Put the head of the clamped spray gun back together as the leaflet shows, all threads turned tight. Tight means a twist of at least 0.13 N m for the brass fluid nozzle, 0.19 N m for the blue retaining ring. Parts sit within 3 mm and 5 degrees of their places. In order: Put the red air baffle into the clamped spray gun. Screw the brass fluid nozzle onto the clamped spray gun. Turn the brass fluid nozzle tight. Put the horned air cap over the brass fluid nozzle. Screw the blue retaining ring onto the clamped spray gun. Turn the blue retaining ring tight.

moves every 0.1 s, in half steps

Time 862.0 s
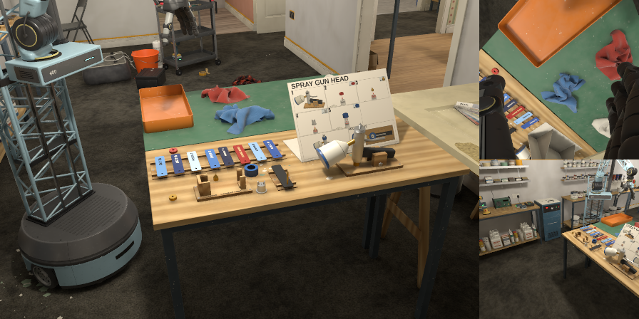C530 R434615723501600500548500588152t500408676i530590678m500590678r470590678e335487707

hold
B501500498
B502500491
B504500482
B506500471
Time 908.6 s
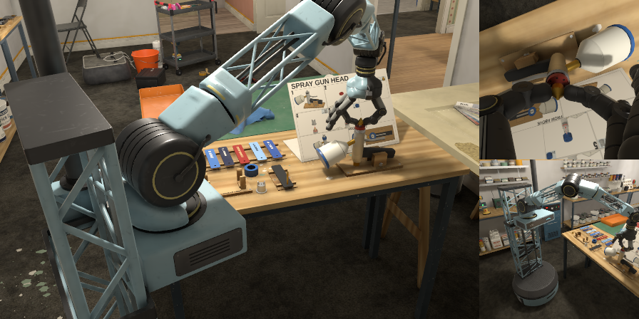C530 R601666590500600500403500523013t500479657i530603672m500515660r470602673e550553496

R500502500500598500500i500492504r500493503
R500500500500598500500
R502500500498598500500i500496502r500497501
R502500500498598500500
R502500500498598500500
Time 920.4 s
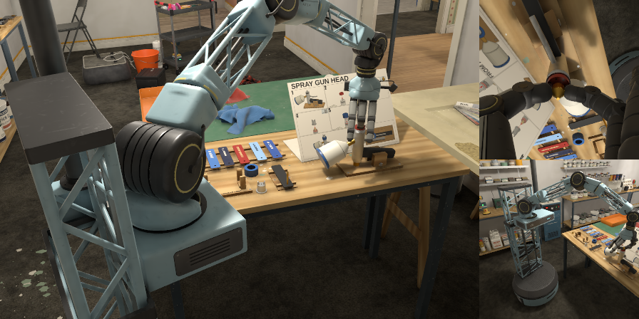C530 R601666590500600500475500403013t500479657i530607671m500516660r470595675e517551524

R500500500500490500500
R500500500500460500500t500499500m500501500
R500500498500428500500t500498500m500501500
R502500500502406500500t500495500i500501499m500505500r500502499
R502500500502402500500t500495500
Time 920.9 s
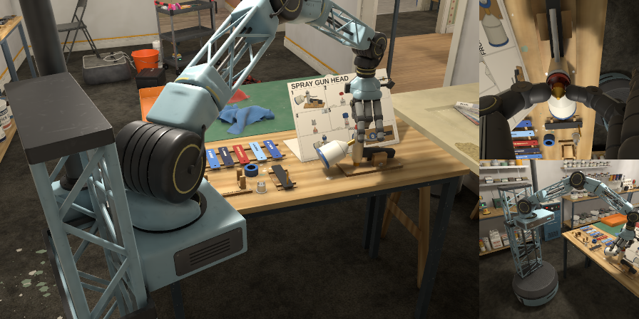C530 R601666590500600500518500402018t500477658i530607671m500519660r470596675e520550522

R502498500502402500500t500497500i500505497r500508496
R500498500500404500500t500500501i500511492r500515492
R500500500500404500500t500501500i500512491r500516490
R500500500502402502500i500510492r500518488
R500500500502402502500i500508493r500515490
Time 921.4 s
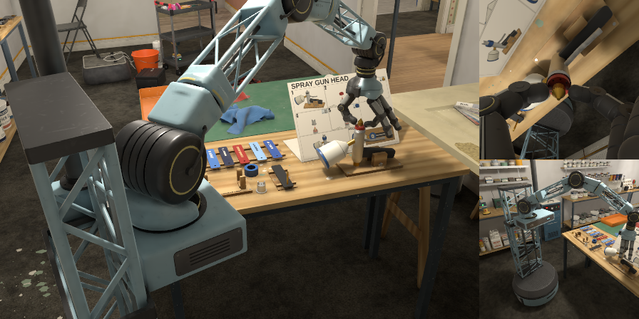C530 R601666590500600500586500448024t500475658i530619662m500522660r470613666e526548517

R502498500502402500500r500511492
R500498500500404500500
R500498500500404500500i500502498r500502498
R500500500500402502500
R500500500502402502500r500501499
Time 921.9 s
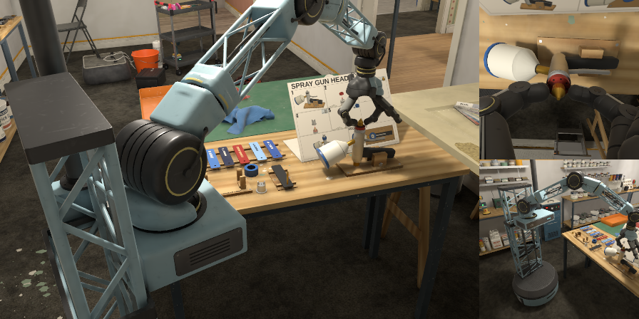C530 R601666590500600500595500530024t500475658i530624657m500522660r470624657e532548512

R500500500502404500500
R500498500502404500500
R498498500500402500500
R500500500500402500500
R500500498500404500500
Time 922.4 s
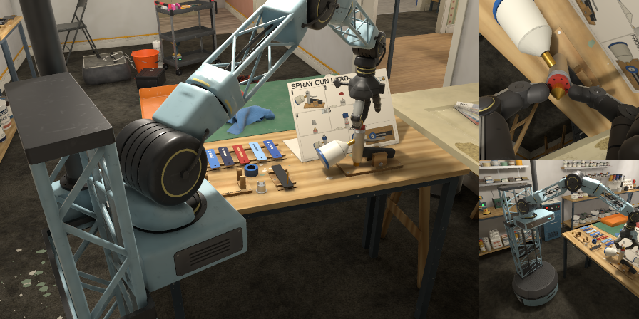C530 R601666590500600500540500592024t500475658i530625657m500522660r470624657e538548507

R500500498500404502500
R500500498500404502500
R500500500502402500500
R498500500502402500500
R498498500500404500500
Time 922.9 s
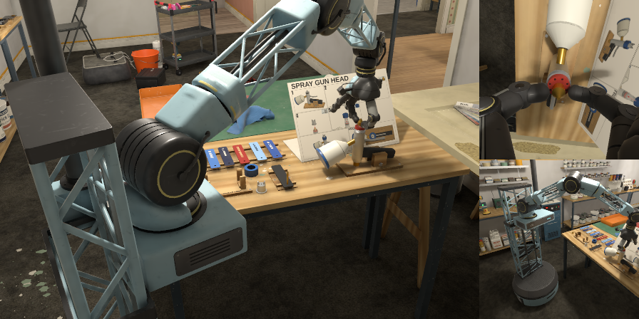C530 R601666590500600500457500590024t500475658i530625657m500522660r470624657e544549501

R500500500500404500500
R500500498500404502500
R500500498502402502500
R500500500502402500500
R500500498502402500500
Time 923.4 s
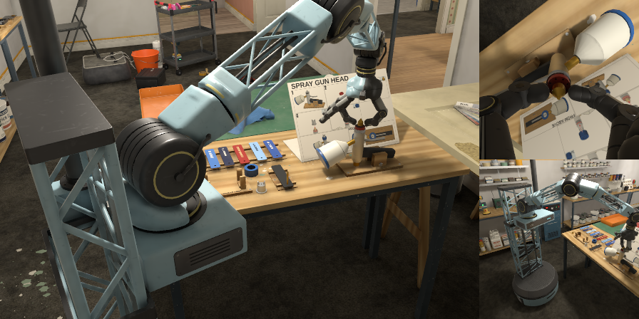C530 R601666590500600500404500528024t500475658i530625657m500522660r470624657e550552497

R498500498500404500500
R502500498500406500500
R500500500500434500500
R500498500500470500500
hold
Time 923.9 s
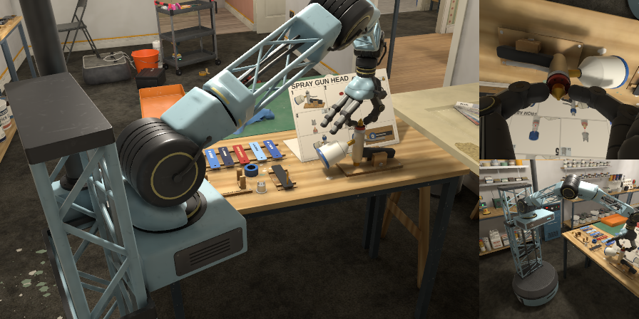C530 R601666590500600500406500465024t500475658i530625657m500522660r470624657e553554493

hold
hold
Rt500503501m500497500
R502500500500502500500t500505501m500495500
R502500500500504500500t500505500m500495500
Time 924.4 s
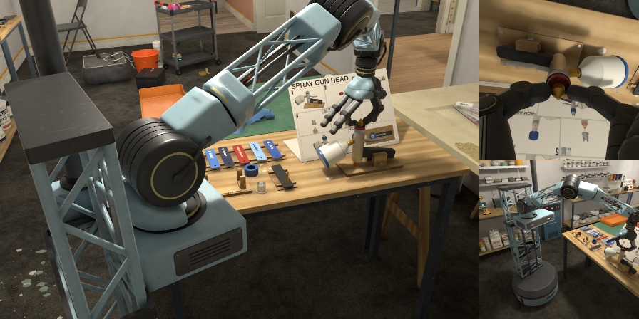C530 R601666590500600500406500466018t500478658i530625657m500519660r470624657e553554494

Rt500504500m500495500
R498498500502504500500t500504500m500495500
Rt500499499m500498498
R500500500500504500500t500501498i500496504m500495497r500496504
R500500500500508500500t500503496i500493506m500493495r500493506
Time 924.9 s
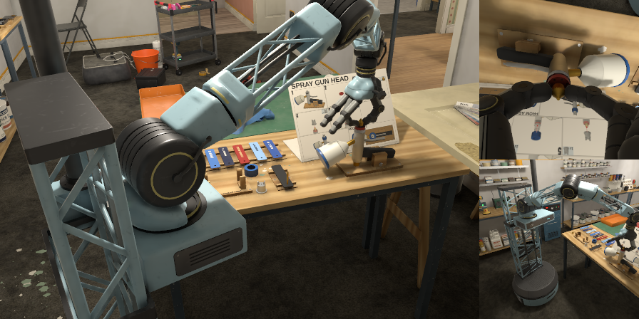C530 R601666590500600500405500469014t500479658i530624658m500517660r470623658e553554493

R500500500500538500500t500504497i500493506r500493506
R500498500500574500500t500505498i500492506m500493497r500492506
R500498500498594500500i500492506r500492506
R500498500498598500500i500492506r500492506
R500498500498596500500i500492505m500493497r500492505
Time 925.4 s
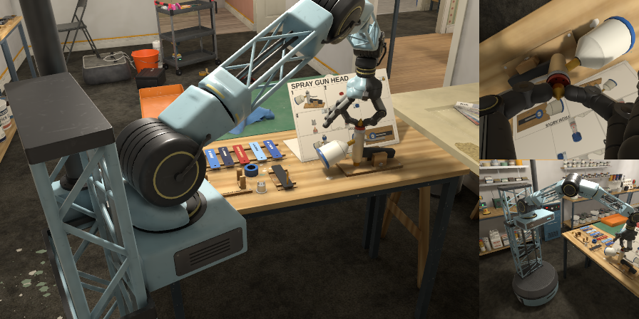C530 R601666590500600500406500535013t500480657i530612667m500516660r470611668e550552497

R502498500500596500500i500492505r500492505
R502498500500598500500i500492505r500492505
R502498500500598500500i500492505r500492505
R500500500498596500500i500492504r500492504
R500500500498596500500
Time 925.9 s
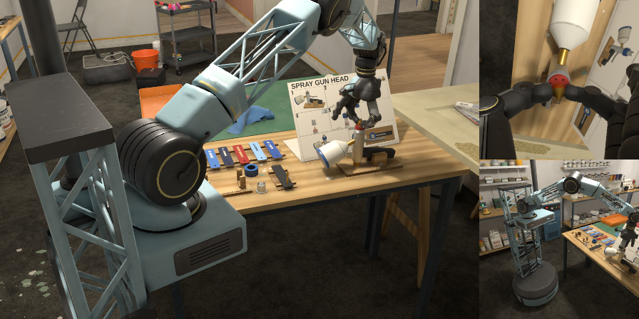C530 R601666590500600500463500593013t500480657i530599674m500516660r470599675e544549502

R500500500498598500500
R502500500498598500500i500496501r500496501
R502500500500596500500
R502500500500596500500
R502500498498598500500
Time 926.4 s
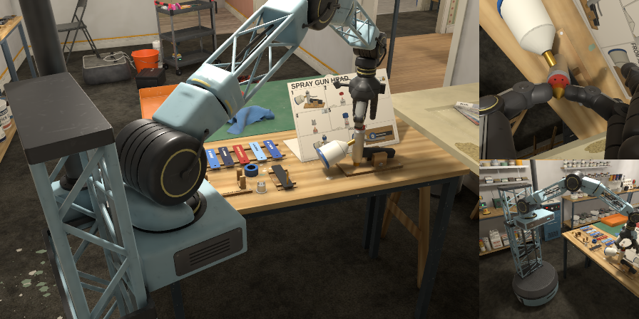C530 R601666590500600501546500589013t500480657i530594676m500516660r470594676e538548507

R502500500498600500500
R502500498498600500500
R500500498500602500500
R500500498498602500500
R500500498498602500500
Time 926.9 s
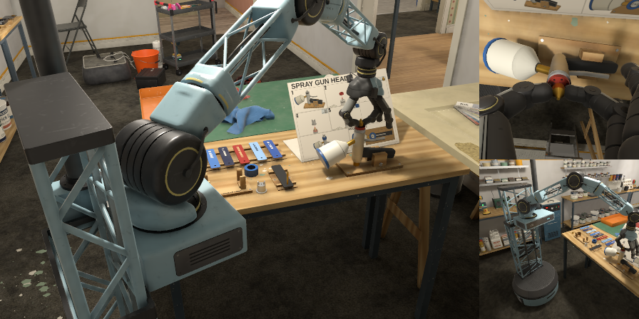C530 R601666590499600500598500521013t500480658i530594676m500516660r470594676e532548512

R500500498498600500500
R500500498500600498500
R500500498500598498500
R500500498498598500500
R500500498498596500500
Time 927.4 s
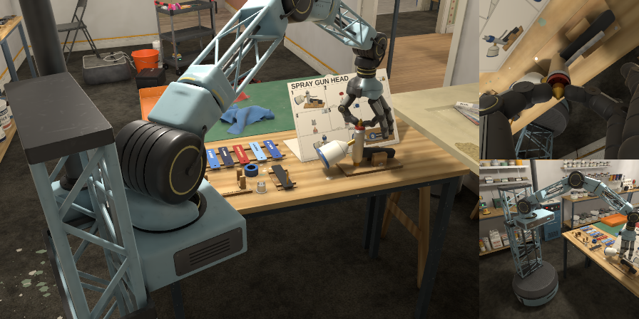C530 R601666590500600500580500439013t500480657i530594676m500516660r470594676e525548517

R500500498498596500500
R500500498500596500500
R500500500500598500500
R500500498500598500500
R500500500498596500500
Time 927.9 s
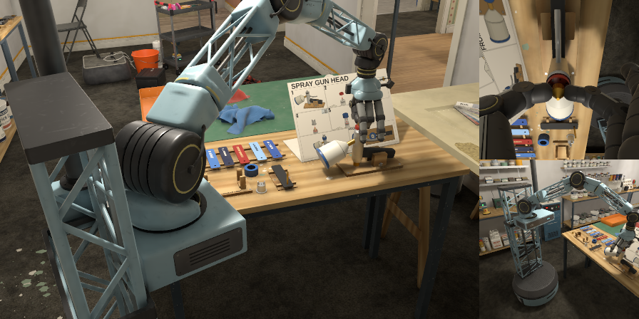C530 R601666590500600501507501400013t500480658i530594676m500516660r470594676e520550522

R500500500498588500500
R500500500498556500500
hold
R500500500500502500500
hold
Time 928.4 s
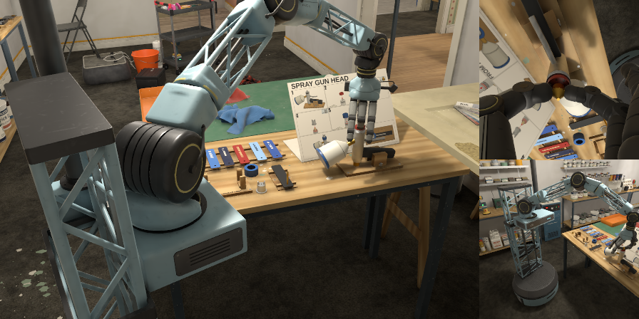C530 R601666590500600500474500403013t500480657i530594676m500516660r470594676e517552525

hold
Rt500502499m500497499
R500500498500498500500t500499500m500499500
Rm500501500
R500500500500496500500t500499500
R500500500500474500500t500499500m500501500
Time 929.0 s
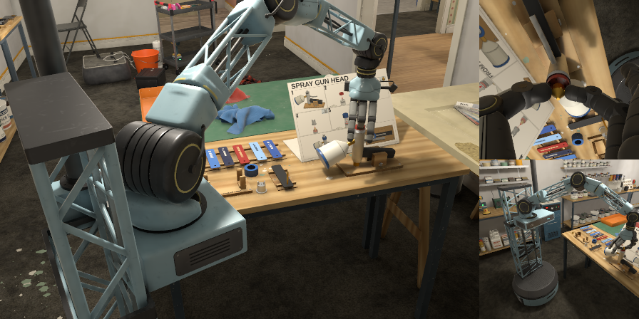C530 R601666590500600500477500403016t500478658i530594676m500517660r470594676e517552524

R502500500500438500500t500498500i500502499m500502500r500502499
R502500500502412500500t500495500m500505500
R502498500502402500500t500495500
R500498500502402500500t500497500i500509496r500509496
R500498500502402500500t500501500i500518490r500518490
